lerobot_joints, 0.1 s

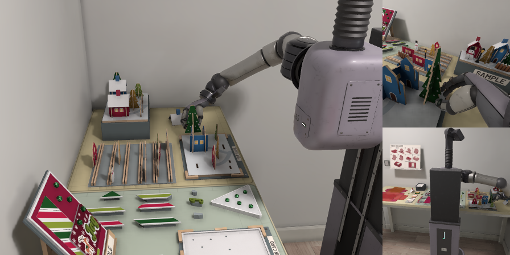R joints 96 109 49 81 -20 -47 -56, 314 -470 40, 8 58 -81, 99 -10 3, 14, tips 13 26 104, 20 53 106, 5 53 106, -8 34 55. Torso joints 796. Base. Camera 450 728 614, -10 -90 -43, -99 10 1
{"j1.pos": 96.4, "j2.pos": 108.8, "j3.pos": 49.3, "j4.pos": 81.0, "j5.pos": -20.1, "j6.pos": -46.7, "j7.pos": -55.6, "grip.pos": 18, "thumb_x.pos": 12.9, "thumb_y.pos": 25.8, "thumb_z.pos": 104.3, "index_x.pos": 20.1, "index_y.pos": 53.1, "index_z.pos": 105.6, "middle_x.pos": 5.3, "middle_y.pos": 52.5, "middle_z.pos": 105.7, "ring_x.pos": -8.1, "ring_y.pos": 34.0, "ring_z.pos": 55.3, "t1.pos": 795.6, "forward.pos": 0.0, "left.pos": 0.0, "turn_left.pos": 0.0}

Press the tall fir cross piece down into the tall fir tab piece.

{"j1.pos": 85.7, "j2.pos": 113.2, "j3.pos": 66.4, "j4.pos": 90.2, "j5.pos": -35.7, "j6.pos": -42.1, "j7.pos": -45.5, "grip.pos": 18, "thumb_x.pos": 12.5, "thumb_y.pos": 25.4, "thumb_z.pos": 104.3, "index_x.pos": 19.5, "index_y.pos": 52.9, "index_z.pos": 105.3, "middle_x.pos": 5.4, "middle_y.pos": 52.3, "middle_z.pos": 105.7, "ring_x.pos": -8.1, "ring_y.pos": 34.1, "ring_z.pos": 54.8, "t1.pos": 795.6, "forward.pos": 0.0, "left.pos": 0.2, "turn_left.pos": 0.0}
